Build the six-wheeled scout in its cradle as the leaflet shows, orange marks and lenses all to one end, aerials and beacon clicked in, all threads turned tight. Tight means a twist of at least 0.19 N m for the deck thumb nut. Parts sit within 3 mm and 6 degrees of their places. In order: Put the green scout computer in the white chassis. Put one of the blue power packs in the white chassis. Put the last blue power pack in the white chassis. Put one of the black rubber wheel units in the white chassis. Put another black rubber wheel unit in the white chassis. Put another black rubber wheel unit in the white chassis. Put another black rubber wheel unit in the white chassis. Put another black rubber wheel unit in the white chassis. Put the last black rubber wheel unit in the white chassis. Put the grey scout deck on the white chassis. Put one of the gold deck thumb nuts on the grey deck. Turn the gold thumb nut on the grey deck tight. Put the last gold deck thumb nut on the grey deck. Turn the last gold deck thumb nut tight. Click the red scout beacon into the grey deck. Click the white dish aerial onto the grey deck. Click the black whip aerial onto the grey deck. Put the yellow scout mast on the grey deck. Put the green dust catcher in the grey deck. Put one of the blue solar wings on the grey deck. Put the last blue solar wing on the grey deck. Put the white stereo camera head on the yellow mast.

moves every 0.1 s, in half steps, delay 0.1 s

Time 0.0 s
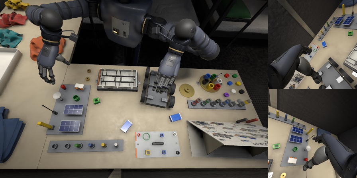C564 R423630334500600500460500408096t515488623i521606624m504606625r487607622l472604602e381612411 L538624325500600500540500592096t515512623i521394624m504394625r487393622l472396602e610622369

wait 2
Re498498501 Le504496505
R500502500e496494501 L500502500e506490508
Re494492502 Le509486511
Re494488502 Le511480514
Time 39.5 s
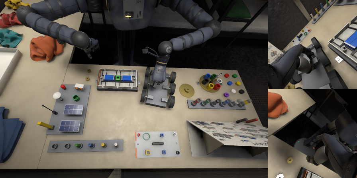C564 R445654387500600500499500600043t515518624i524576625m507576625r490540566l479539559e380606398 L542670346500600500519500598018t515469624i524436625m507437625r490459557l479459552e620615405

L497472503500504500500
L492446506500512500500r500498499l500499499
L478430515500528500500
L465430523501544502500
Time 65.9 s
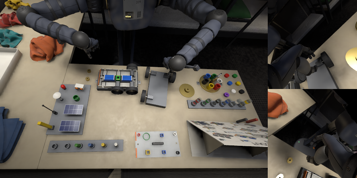C564 R445654387500600500499500600043t515518624i524576625m507576625r490540566l479539559e380606398 L567661364500600500480500402033t514477624i523429626m506430625r490459566l478461559e609595395

L502540499
L503548500501498502500
L500542500t501497501i500505500m500504500
L500532500500500500500t501496501i500506500m500505500
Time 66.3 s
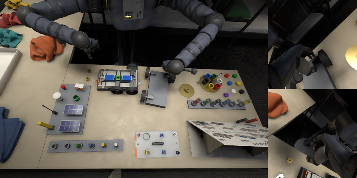C564 R445654387500600500499500600043t515518624i524576625m507576625r490540566l479539559e380606398 L567669364500600500481500402033t514477624i523429626m506430625r490459566l478461559e609599394

L500520500t500496500i500506500
L500508500t500494500i500504500m500505500
Lt500496499i500502499m500501499
Lt501493498i500504499m500503499r500500498l501500498
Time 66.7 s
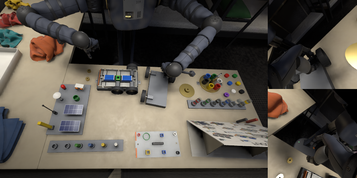C564 R445654387500600500499500600043t515518624i524576625m507576625r490540566l479539559e380606398 L567673364500600500481500402021t515471625i524436626m506436625r490459566l478461559e608602394

Lt501490497i499505498m500504498r500500497
Ll501500497
L500494500t501491498i499506499m500504499r500500497
L500490500r500500497l501500498
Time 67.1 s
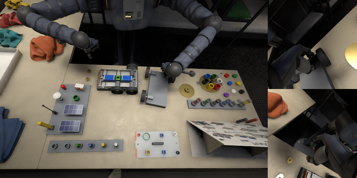C564 R445654387500600500499500600043t515518624i524576625m507576625r490540566l479539559e380606398 L567673364500600500481500402018t515470624i523437625m506437624r490459563l479461556e608602394

L500486500l500500498
L498484501t500490497m500505498r500500497l500500498
L498488501
Li499506498r500499497l500499498e500492500
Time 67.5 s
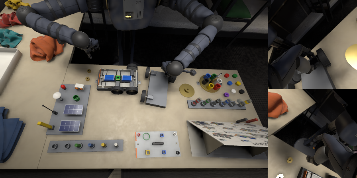C564 R445654387500600500499500600043t515518624i524576625m507576625r490540566l479539559e380606398 L567670364500600500481500402018t515470624i523437626m506437625r490460559l479460554e609601394

hold
hold
Lt501489498m500505499r500499498l500499498
L500498500
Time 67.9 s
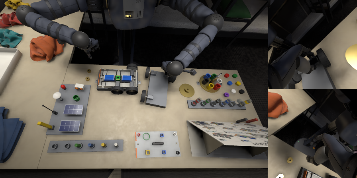C564 R445654387500600500499500600043t515518624i524576625m507576625r490540566l479539559e380606398 L567670364500600500481500402018t515470624i523437625m506437624r490459557l478459552e609600394

L498482501
L496456501500496500500
L477428500499486498500e498466501
L453410502500470497500e489458496
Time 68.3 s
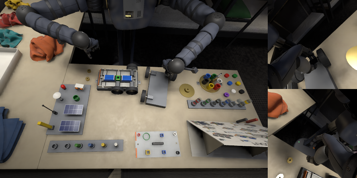C564 R445654387500600500499500600043t515518624i524576625m507576625r490540566l479539559e380606398 L565662364500600500485500401018t515470625i523437625m506437625r490458556l478459551e609596394

L430410502500456497500e481458492
L417430502500448497500e476466489
L412452502500444497500e474478487
L412468502502444496500e476484489
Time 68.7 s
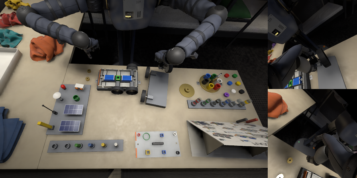C564 R445654387500600500499500600043t515518624i524576625m507576625r490540566l479539559e380606398 L548646364503600500522500403018t515470625i523437625m506437625r490458556l478459551e604589392

L413480503503444497500e478490489
L412488502502444499500e478492489
L410496503502444499500e480492491
L410502503502442499500e484496493
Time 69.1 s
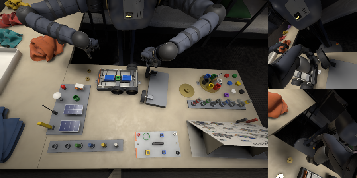C564 R445654387500600500499500600043t515518624i524576625m507576625r490540566l479539559e380606398 L529643365505600504560500420018t515470625i523437625m506437625r490458556l478459551e598586390

L412508502502442499500e484496493
L412514502502444499500e477492490
L412522502502444499500e475490492
L412530502502442499500e471490490
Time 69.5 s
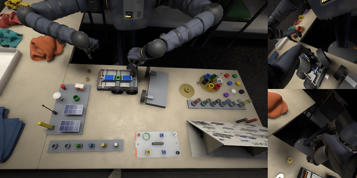C564 R445654387500600500499500600043t515518624i524576625m507576625r490540566l479539559e380606398 L509646366504600508588500453018t515470625i523437625m506437625r490458556l478459551e593585387

L414542502500444500500e469502487
L417554502501446502500e463514483
L430562502501454502500e459510484
L447566501500466500500e460510486
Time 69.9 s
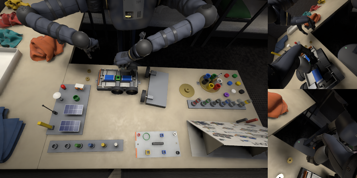C564 R445654387500600500499500600043t515518624i524576625m507576625r490540566l479539559e380606398 L491656366501599511600500490018t515470625i523437625m506437625r490458556l478459551e585585384

L468558502498480501500e471510490
L486544501498490501500e485512494
L497526500t502489497i500505499m500506498r500499500e495510497
Le499506498
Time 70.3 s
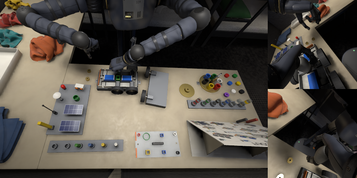C564 R445654387500600500499500600043t515518624i524576625m507576625r490540566l479539559e380606398 L487666367500599511600500500018t515470625i523437625m506437625r490458556l478459551e580588383

hold
hold
hold
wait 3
L500506500
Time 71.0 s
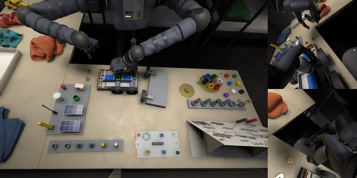C564 R445654387500600500499500600043t515518624i524576625m507576625r490540566l479539559e380606398 L487666367500599511600500500018t516470625i524437626m507437625r490457556l478459551e580588383

L500514500498502501500
L500516503
L500514503
L500514503
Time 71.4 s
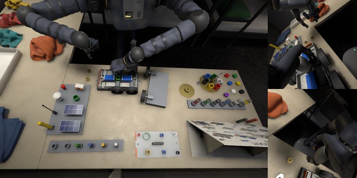C564 R445654387500600500499500600043t515518624i524576625m507576625r490540566l479539559e380606398 L487669367499600510600501499018t516470625i524437626m507437625r490457556l478459551e580590382

L501514502
L501512502
L500510500e490500498
L500506500e494496499
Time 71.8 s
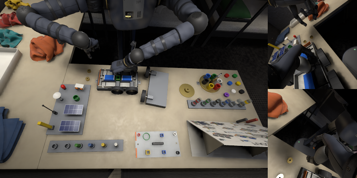C564 R445654387500600500499500600043t515518624i524576625m507576625r490540566l479539559e380606398 L487673367500599510600501499018t516470625i524437626m507437625r490457556l478459551e579592382

Le497498500
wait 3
Lt500495499i500503499m500503499
Lt500501500i500501500m500501500
Lt500502500i500498500m500498500
R502500499500502500500t500504500i500496500m500495500 L500498500t500502500i500497500m500497500
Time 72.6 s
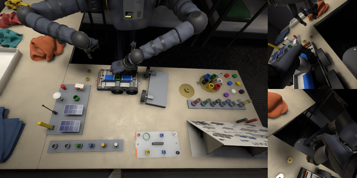C564 R445654387500600500499500600043t515518624i524576625m507576625r490540566l479539559e380606398 L487673367499600510600501499020t516471625i524437626m507437625r490457556l478459551e579591382

R512500493500512500500 L502490499t500503500i500496500m500496500
R523498484500524500500t500504500i500496500 L502482499
R537498476500538500500i500499500 L500478497t500501500i500498500r500502502l500501502
R546500468500548500500t501507499i499498500m499497499r500500498l500500498 L503474497r500502506l501502505
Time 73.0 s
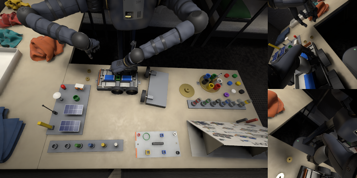C564 R448654385500600500512500599035t515522624i524572625m507571625r490540566l479539559e381607396 L487670367499600510600501499027t516474625i524433626m507433625r490457556l478459551e580590382

R552500466500552500500t501500500i499500500m500499500r500499500l501500500 L529462497499490498500r500500505l500501504
R552498466500554500500t500504500i500498500m500497499r500500499l501500500 L559452496499480498500t499500500r500501503
R553498467499554498500t499498501i501500501m500501501r500500501l500500501 L590452497497470500500r500500502l500500502e575428545
R555498466499554498500m500501500e505496491 L612458500497462500500e582420560
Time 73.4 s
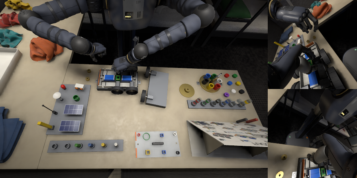C564 R459654377500600501550500587030t515525624i523570625m507569625r490540565l479539559e383608392 L495661366499600509600500509027t515474625i524432626m507433625r490459561l478460555e590579388

R552500466500554500500e507494489 L621464500497458500500r500500502e584422573
R551500464500554500500t500499500 L621468500499458498500r500500502l500500502e574430579
R551500464499554498500 L621472500499458498500r500500502e569442583
R551500464497554500500 L622474499499458498500r500500502e577468587
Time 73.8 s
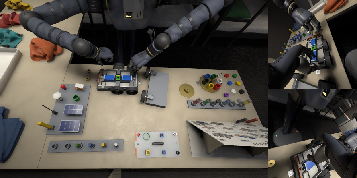C564 R471654369500600501580500559032t515523625i524571626m506571625r490540566l478539559e385607390 L522654365497600506592501540027t515474625i524432626m507433625r490459564l478460558e608563405

R552500466497554500500 L622476499497458497500l501500501e588500591
R553500467499554498500 L624478501499458496500e593528597
R552500466500556500500 L624480501499456496500e594554601
R552500466500556500500 L622480499499456496500l500500501e588574604
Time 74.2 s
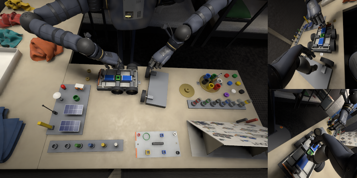C564 R482654362500600501598500522033t515523624i524571626m506571625r490540566l478539559e388607386 L548648365496600503574501567027t515474625i524432626m507433625r490459565l479460559e628569427

R552500466499554498500 L624480498499458496500e573584600
R552502466497554500500 L627482498499458496500e555582597
R552502466498554501500 L622484499499458496500e536562586
R552502466500554500500 L614484498499460496500
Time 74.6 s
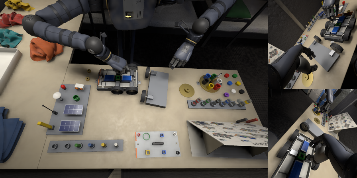C564 R492654355500600500599500486033t515523624i524571626m506571625r490540566l478539559e393606381 L572645365497600501552501585027t515474625i524432626m507433625r490459566l479461560e639582443

R551502464500556500500 L596486498501466494500
R551504464500556500500 L576490498501474494500
R551504464499556498500 L550494498500482497500
R551504464499556498500 L531496501500490497500
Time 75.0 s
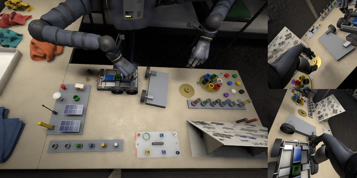C564 R505655346500600501582500443033t515523624i524571626m506571625r490540566l478539559e407607370 L595642365499600500527500596027t515474625i524432626m507433625r490459566l478460560e643590457

R551502464500556500500 L516498500
R552504466500556500500 L504500499500498500500
R552506466498554501500
R552506466498554501500e591500470
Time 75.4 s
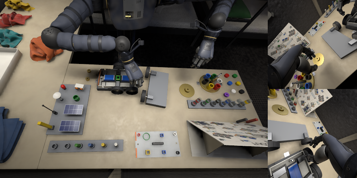C564 R517655338500600500552500414033t515523624i524571626m506571625r490540566l478539559e425609362 L598641365500600500523500597027t515474625i524432626m507433625r490459566l478460560e643591458

R552506466500556500500e598496475
R552506466500554500500
R551510467500552500500
R546512468500550500500 L500498500
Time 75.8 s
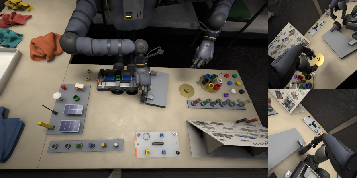C564 R528657330500600500513500401033t515523624i524571626m506571625r490540566l478539559e446609358 L598641365500600500523500597027t515474625i524432626m507433625r490459566l478460560e643591458

R538514474498542501500
R531514481498532501500
R520514487499522498500
R511514491499512498500
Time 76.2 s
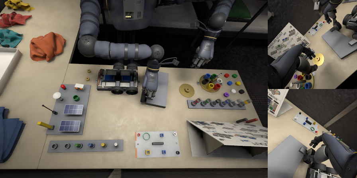C564 R535660325500600500486500401033t515523624i524571626m506571625r490540566l478539559e458611358 L598641365500600500523500597027t515474625i524432626m507433625r490459566l478460560e643591458

R505508496
hold
R500500500500500500500
hold
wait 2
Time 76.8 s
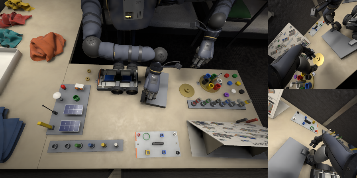C564 R537662324500600500480500402033t515523624i524571626m506571625r490540566l478539559e461612358 L598641365500600500523500597027t515474625i524432626m507433625r490459566l478460560e643591458

hold
R498520501
R498540501
R500548500e503518503
R500542500t500505500i500494499m500496500
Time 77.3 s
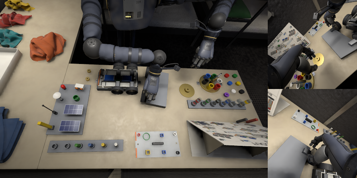C564 R537669324500600500480500402033t515523624i524571626m506571625r490540566l478539559e461616359 L598641365500600500523500597027t515474625i524432626m507433625r490459566l478460560e643591458

R500530500i500493499
R501520502t500505500i499493500m500495500
R501510502t500504500m500495500
Ri499499500m500499500
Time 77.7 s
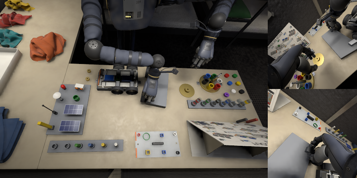C564 R537673324500600500480500402021t515528624i524564626m506565625r490540566l478539559e462618359 L598641365500600500523500597027t515474625i524432626m507433625r490459566l478460560e643591458

Rt501506498i500498499m500498499r500500498l501500499
Rt501510497i500496498m500497498r500500497l501500497
Rt501510497
R498496501t501510498i499494499m499496499r500500497l501500497
R498492501i499494499r500500497l501501497
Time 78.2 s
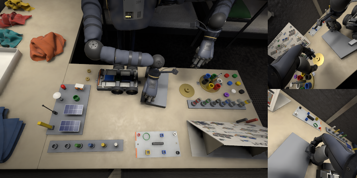C564 R537674324500600500480500402018t515531624i524564625m507564624r490540563l479539557e461618359 L598641365500600500523500597027t515474625i524432626m507433625r490459566l478460560e643591458

R500488500
R500484500i499493498m500495498r500500497l500500498
R500486500t501510497l500500498
R500490500r500501497l500500498
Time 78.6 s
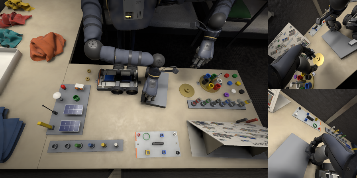C564 R537671324500600500480500402018t515531624i524563626m506564625r490540560l479540554e461617359 L598641365500600500523500597027t515474625i524432626m507433625r490459566l478460560e643591458

hold
hold
Rr499501499l500501499
R498484501
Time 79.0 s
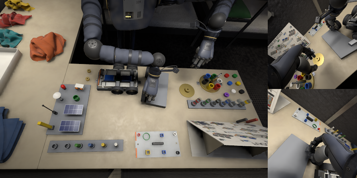C564 R537670324500600500480500402018t515531624i524563625m506564625r491541557l479540552e461617359 L598641365500600500523500597027t515474625i524432626m507433625r490459566l478460560e643591458

R494458502500498500500
R479428506500486500500r500501499l500501499
R456408512500470500500e427448489
R435410519501458502500e403446494
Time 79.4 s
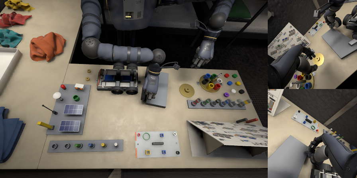C564 R534659325500600500488500401018t515531624i524563625m506564625r490542556l478541551e453609357 L598641365499600500523500597027t515474625i524432626m507433625r490459566l478460560e643591458

R422428521501450502500e383462504
R418450525500444503500e372478516
R418466525498442501500e375486526 Le499494498
R419480524501444502500e381492537
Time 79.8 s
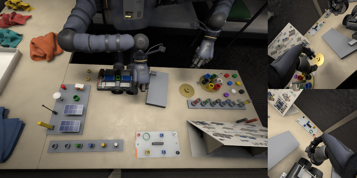C564 R517645330499600499527500404018t515531624i524563625m506564625r490542556l478542551e427603361 L597641365500600500523500597027t515474625i524432626m507433625r490459566l478460560e643591458

R419486524501444502500
R419494524500444500500
R419500524500444500500
R419508524501444502500
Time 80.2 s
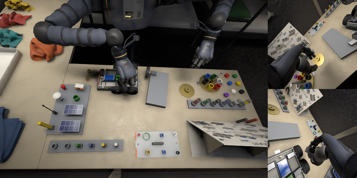C564 R500643336499600499564500423018t515531624i524563625m506564625r490542556l478542551e403604373 L597641365500600500523500597027t515474625i524432626m507433625r490459566l478460560e643590458

R419514524500444503500
R419520524498444501500
R419528524500444500500
R421538523500444500500
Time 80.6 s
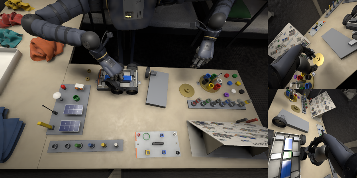C564 R482647341499600498590500456018t515531624i524563625m506564625r490542556l478542551e387606387 L598641365500600500523500597027t515474625i524432626m507433625r490459566l478460560e643590458

R422550521498444501500
R434560520498454501500
R453566515500466500500
R471556508500478500500
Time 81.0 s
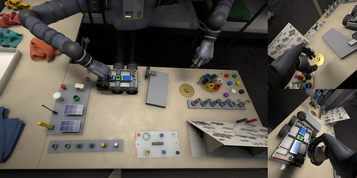C564 R468657345500600497599500488018t515531624i524563625m506564625r490542556l478542551e382608395 L597641365500600500523500597027t515474625i524432626m507433625r490459566l478460560e643590458

R487540503
R497522503498496501500
R500508500
hold
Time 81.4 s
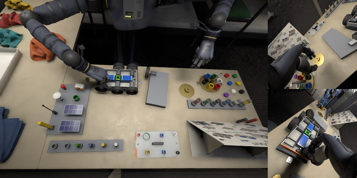C564 R464666346500600496600500499018t515531624i524563625m506564625r490542556l478542551e381611397 L597641365500600500523500597027t515474625i524432626m507433625r490459566l478460560e643590458

hold
hold
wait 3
R501506502
R503514503
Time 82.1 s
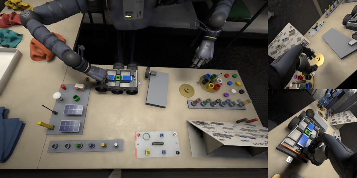C564 R464667346500600496600500499018t515531624i524563625m506564625r490542556l478542551e381611397 L597641365500600500523500597027t515474625i524432626m507433625r490459566l478460560e643590458

R503516500e502498496
R502514499
R500512497
R500512500
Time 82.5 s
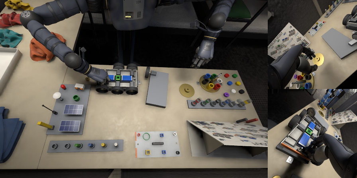C564 R464670346500600496600500499018t515531624i524563625m506564625r490542556l478542551e381611396 L598641365500600500523500597027t515474625i524432626m507433625r490459566l478460560e643590458

R500512500
R498512501
hold
R500502500
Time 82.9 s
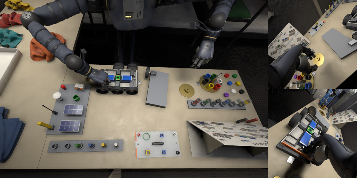C564 R464673346500600496600500499018t515531624i524563625m506564625r490542556l478542551e381612396 L597641365500600500523500597027t515474625i524432626m507433625r490459566l478460560e643590458

hold
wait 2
Rt500510497r500501500
Rt500505499i500497499m500498499
Rt501500500i500500501m500500501r500499500
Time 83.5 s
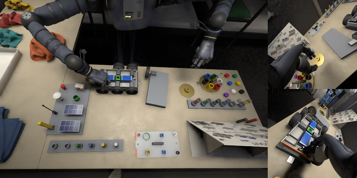C564 R464673346500600496600500499018t515531624i524563625m506564625r490542556l478542551e381612396 L597641365500600500523500597027t515474625i524432626m507433625r490459566l478460560e643590458

R500498500t500499500i500502500m500502500r500499500
Rt500497500i500503500m500503500
R500494503
R500486503m500501500
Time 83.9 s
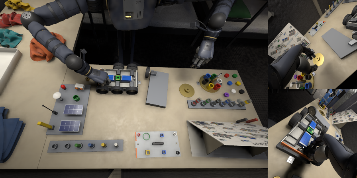C564 R464673346500600496600500499022t515529624i524566626m506566625r490542556l478542551e381612396 L598641365500600500523500597027t515474625i524432626m507433625r490459566l478460560e643590458

R500480500
R501476502t500499500i500501500r500500502l500499501
R512468506500494500500r500500504l501497503
R537458511500482500500r500499503l500498505
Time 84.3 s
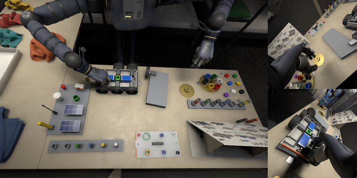C564 R465668346500600496600500499025t515527624i524567626m506567625r490542557l478541551e381610396 L597641365500600500523500597027t515474625i524432626m507433625r490459566l478460560e643590458

R565456520500470500500t500496500i500504500m500504500r500499506
R588462524500458500500l500500502
R601472527503450500500r500500504l500501503e575504417
R607480527503448500500e585504417
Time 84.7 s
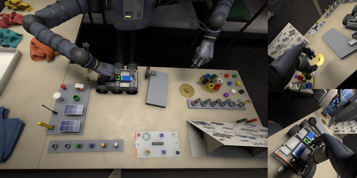C564 R480659351501600496597500525032t515524624i524571626m506570625r490540563l478539556e392611382 L597641365500600500523500597027t515474625i524432626m507433625r490459566l478460560e643590458

R605486529501448502500r500500502l500500503e594506422
R603490530501448502500e606510428
R605490529501448502500e617508435
R605494529502450499500l501500501e624504444
